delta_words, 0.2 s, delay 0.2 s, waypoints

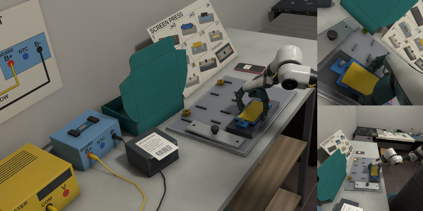R 230 720 1074, 0 100 1, -79 -1 61, 68, tips 15 5 125, 24 87 125, 6 89 125, -10 42 60, -22 40 55. Base. Camera 771, -6 53 85, 99 12 0

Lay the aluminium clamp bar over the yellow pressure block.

R up 24 near 1 close 1t500501500i500500500m500498500r500500506l501500504 B500500500
